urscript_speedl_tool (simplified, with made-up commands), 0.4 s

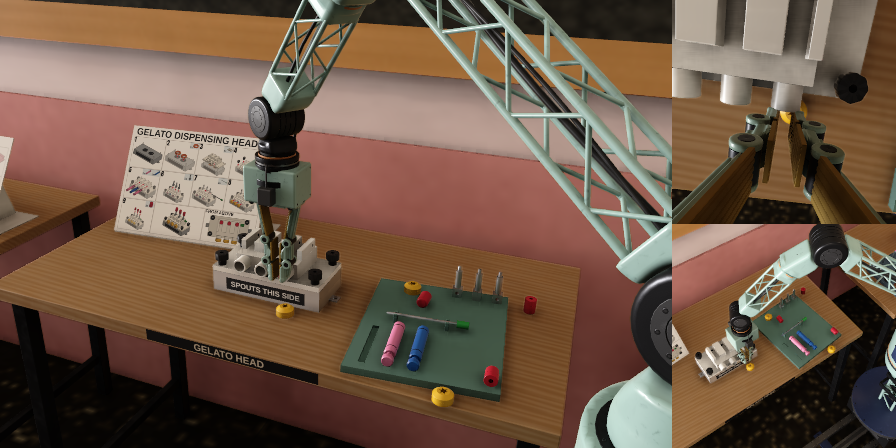R -109 658 1263, 0 100 -1, 93 -1 -37, 13. Base. Camera 765, 1 40 92, 100 -2 0

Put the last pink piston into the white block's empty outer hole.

speedl(in_tool([-0.015, 0.057, -0.052, 0.01, -0.01, -0.67]), a=5)
rq_move(232)
set_base([0.000, 0.000, -0.002])
